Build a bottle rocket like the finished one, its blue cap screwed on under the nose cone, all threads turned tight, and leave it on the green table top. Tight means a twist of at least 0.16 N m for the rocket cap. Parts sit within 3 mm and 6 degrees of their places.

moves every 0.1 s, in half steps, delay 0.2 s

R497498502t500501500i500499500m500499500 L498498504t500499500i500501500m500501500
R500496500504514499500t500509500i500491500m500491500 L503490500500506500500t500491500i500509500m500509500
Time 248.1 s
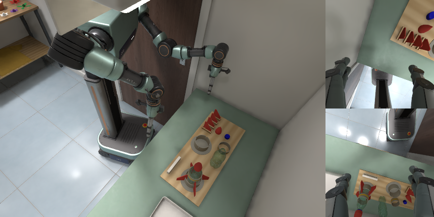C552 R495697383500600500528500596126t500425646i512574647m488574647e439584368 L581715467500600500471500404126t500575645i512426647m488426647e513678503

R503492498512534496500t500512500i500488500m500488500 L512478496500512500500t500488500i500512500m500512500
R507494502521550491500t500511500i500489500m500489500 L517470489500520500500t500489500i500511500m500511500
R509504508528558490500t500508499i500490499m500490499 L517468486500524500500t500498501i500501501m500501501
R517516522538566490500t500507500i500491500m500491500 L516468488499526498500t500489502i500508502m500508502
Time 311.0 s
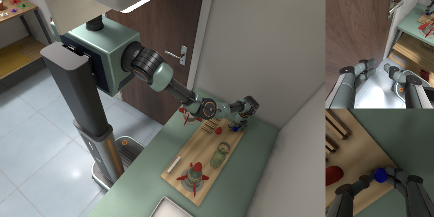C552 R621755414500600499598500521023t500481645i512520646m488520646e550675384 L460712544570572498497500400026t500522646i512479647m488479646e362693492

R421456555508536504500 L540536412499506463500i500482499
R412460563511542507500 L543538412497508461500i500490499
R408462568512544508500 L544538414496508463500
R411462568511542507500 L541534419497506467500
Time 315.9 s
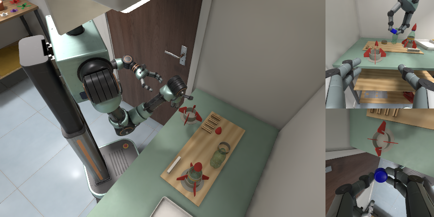C552 R528712430511591540472542414022t500481645i512520646m488520646e459702383 L497725472577529443440500420083t500551646i512450646m488450647e379700474

B508509462
Rt500513496i500488497m500488496 B511512453
B513513444
B515515437
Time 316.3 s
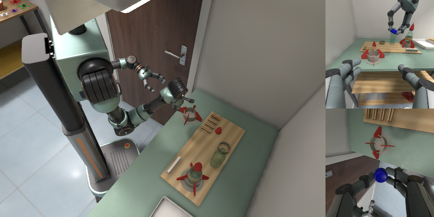C552 R530712423514591539464542416022t500481645i512520646m488520646e457702383 L503725468572529437434500425083t500551646i512450646m488450647e387700482

B517516429
B518517424
B519518421
B519519420
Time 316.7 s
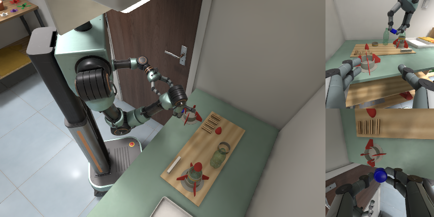C552 R533712409522591536449542425023t500480645i512520646m488519646e454702383 L515725458558529424421500439083t500551646i512450646m488450647e405700494

B519519419
B519518419
B519518420
B518517425
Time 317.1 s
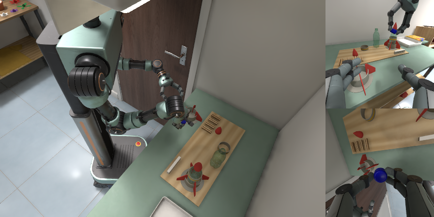C552 R533712391529591530433542439022t500480645i512520646m488519646e450702384 L527726443539529412408500460083t500551646i512450646m488450647e429700504

B517516431
B515514437
B513513443
B511511453
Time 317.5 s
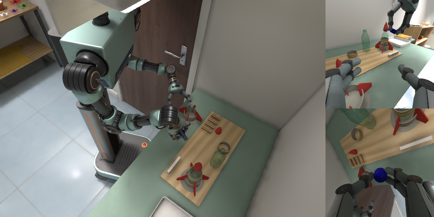C552 R529712374535591523421542455022t500480645i512520646m488519646e447702386 L535726427519529406402500480083t500551646i512450646m488450647e451700507

B509509462
B506506474
B503504483
hold
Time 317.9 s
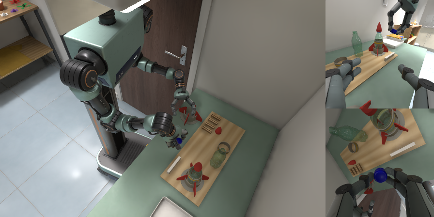C552 R525712365538591518416542465022t500480645i512520646m488519646e445702387 L538725416506529404400500493083t500551646i512450646m488450647e463700507

hold
hold
hold
hold
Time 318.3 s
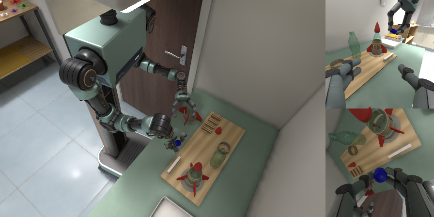C552 R524712364538591517415542467022t500480645i512520646m488519646e445702388 L537725415505529404400500495083t500551646i512450646m488450647e464700507

R507490487492480493500 L516500485
R514478473483458488500 L536502469
R522468457476440483500 L557504450
R529464449474428480500 L570508440
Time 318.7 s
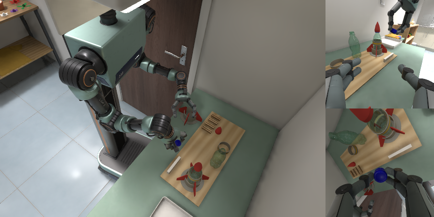C552 R525711362539591517420542458022t500480645i512520646m488519646e446702382 L540726413505529404400500495083t500551646i512450646m488450647e468702503

R531464449470422478500 L576508435
R532464457467422478500 L577508433
R532468467468424479500 L575506437
R535468470465422479500 L577506436
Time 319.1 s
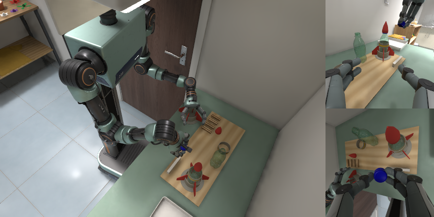C552 R532704352541589520459538417022t500480645i512520646m488519646e450699365 L555728400504528404400500496083t500551646i512450646m488450647e483704489

R537474476465422479500 L575508437
R538476480464422477500 L574506439
R539480484464422480500 L558504451503498500500
R538482490464422480500 L542502466
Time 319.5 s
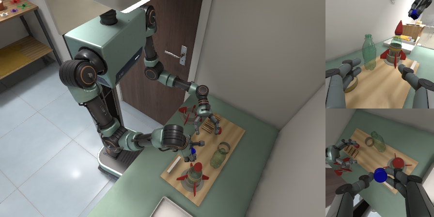C552 R540698346542588522516517403022t500480645i512520646m488519646e457694358 L571730386504528404400500496083t500551646i512450646m488450647e500700476

R537482496461422480500 L520500484
R537486499462424481500 L505498496
R538488503462422481500
R539492504464422483500
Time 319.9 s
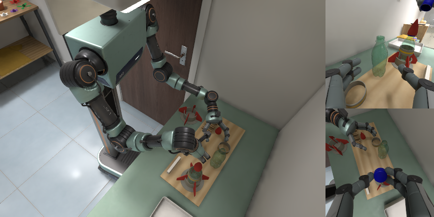C552 R548695344542588522565488425022t500480645i512520646m488519646e466690358 L579731380505530405400500495083t500551646i512450646m488450647e507697472

R540494509462422484500
R540496512463420486500
R538500516464420487500
R536502517464420487500
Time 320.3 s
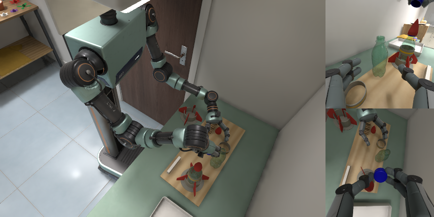C552 R557694345539589522591465478022t500480645i512520646m488519646e475685361 L579731380505530405400500495083t500551646i512450646m488450647e506697472

R535502518464422487500
R535504521464420490500
R533508522465420492500
R534510524467418493500
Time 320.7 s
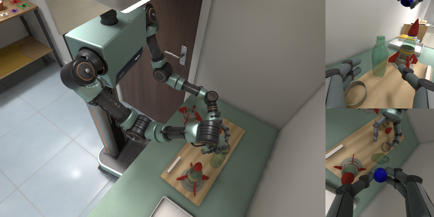C552 R565695348534592520583460539022t500480645i512520646m488519646e483680366 L579731380505530405400500495083t500551646i512450646m488450647e506697472

R531512524469418494500
R528514526471418495500
R527516527470416498500
R527518527473416501500
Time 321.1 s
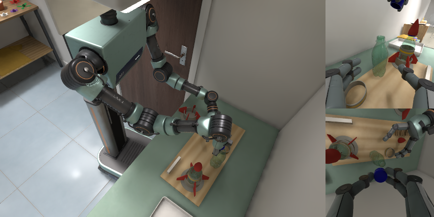C552 R573698353526595516537475590022t500480645i512520646m488519646e489674371 L579731380505530405400500495083t500551646i512450646m488450647e506697472

R524520527474416503500
R523520525477416503500
R520522525478416505500
R517524525479414506500
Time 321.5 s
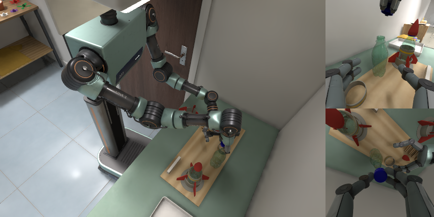C552 R578703358517598511486491599022t500480645i512520646m488519646e495667375 L579731380505530405400500495083t500551646i512450646m488450647e506697472

R513526526482414509500
R512526521486418511500
R509522518487432510500
R504516515491448507500
